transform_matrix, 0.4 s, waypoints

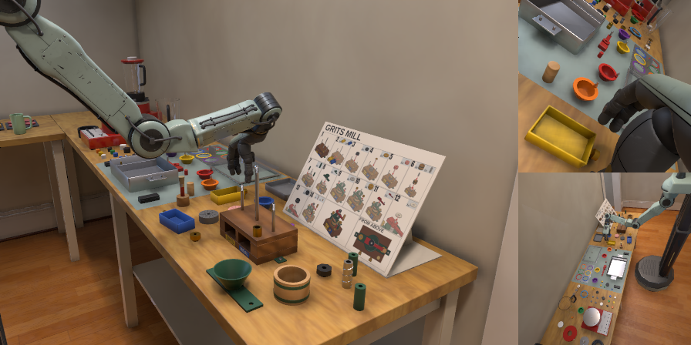R 658 59 868, -1 0 -100, 7 100 0, 68, tips 20 13 149, 31 99 150, 8 100 150, -14 49 79. Base. Camera -6 -1072 1327, 51 79 -33, 84 -54 0
matrix: -0.997 0.071 -0.008 0.658 0.071 0.997 -0.001 0.059 0.008 -0.001 -1.000 0.868; gripper: 0.068; thumb: 0.020 0.013 0.149; index: 0.031 0.099 0.150; middle: 0.008 0.100 0.150; ring: -0.014 0.049 0.079
base: 0.000 0.000 0.000

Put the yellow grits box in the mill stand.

matrix: -0.999 0.043 0.001 0.664 0.043 0.999 0.001 0.063 -0.001 0.001 -1.000 0.864; thumb: 0.019 0.013 0.149; index: 0.031 0.100 0.150
